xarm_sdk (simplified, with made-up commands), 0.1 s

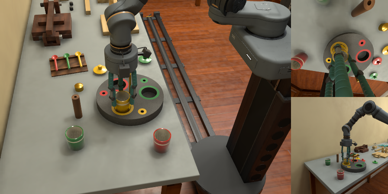R 596 115 961, 0 0 -100, 87 -50 0, 54. Base. Camera 677 845 1647, -16 -72 -68, -98 19 3
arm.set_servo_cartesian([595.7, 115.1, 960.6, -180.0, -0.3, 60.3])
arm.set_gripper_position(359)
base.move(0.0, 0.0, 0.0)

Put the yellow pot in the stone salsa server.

arm.set_servo_cartesian([595.8, 115.1, 955.2, -180.0, -0.3, 60.2])
arm.set_gripper_position(300)
